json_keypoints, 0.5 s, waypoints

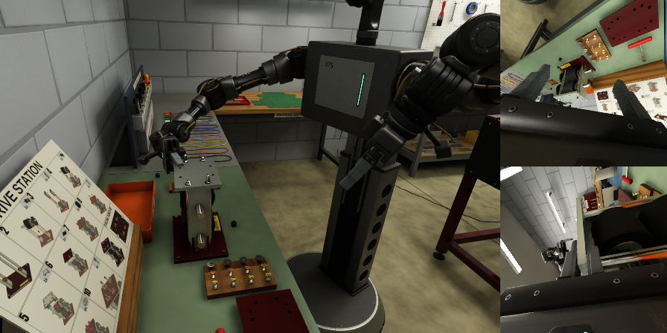R 648 -126 989, 10 100 0, 0 0 -100, 10. L 453 332 1123, 19 -43 -88, 92 40 0, 100. Camera 951 666 1394, -52 -74 -43, -83 56 4
{"right": {"points": [637.0, -245.6, 988.3, 648.5, -126.2, 1003.6, 648.4, -126.1, 973.6]}, "left": {"points": [430.3, 383.3, 1228.9, 508.1, 355.7, 1123.2, 398.2, 308.0, 1122.7]}}

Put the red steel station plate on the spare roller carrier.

{"right": {"points": [636.2, -245.4, 988.2, 647.6, -126.0, 1010.8, 647.7, -126.0, 965.8]}, "left": {"points": [429.5, 383.2, 1229.1, 507.4, 355.6, 1123.5, 397.5, 307.9, 1122.9]}}
